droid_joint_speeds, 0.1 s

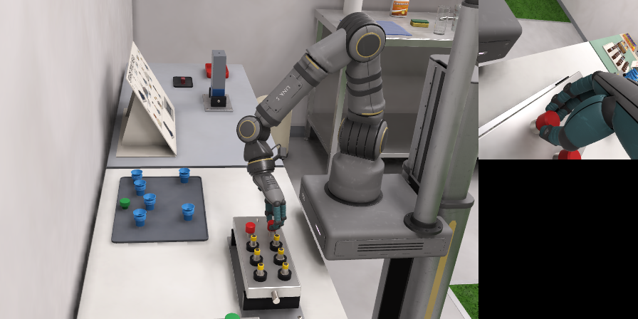R joints -56 10 -50 136 -126 -60 42, 297 134 110, 0 0 -100, -28 96 0, 15, tips 13 27 104, 21 54 105, 5 54 105. Torso joints 547. Base. Camera 546 1198 812, -14 -88 -45, -99 13 5

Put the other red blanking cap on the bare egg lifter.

[0.03, 0.05, 0.01, 0.02, 0.05, 0.00, -0.08, 0.99, -0.010, -0.091, 0.040, 0.008, 0.060, 0.020, 0.004, 0.050, 0.020, 0.000, 0.000, 0.000, 0.00]
